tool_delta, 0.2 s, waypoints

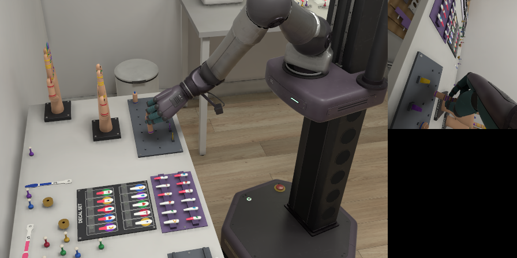R -121 796 1156, -70 63 34, -44 0 -90, 2, tips 17 34 125, 16 58 126, 6 44 67, -10 42 60, -22 41 54. Base. Camera 1629, 1 58 81, 100 -1 0

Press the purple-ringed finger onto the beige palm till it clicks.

R506500504495489496498t500506498i501494498m500500499r500501498l500500499 B499500500
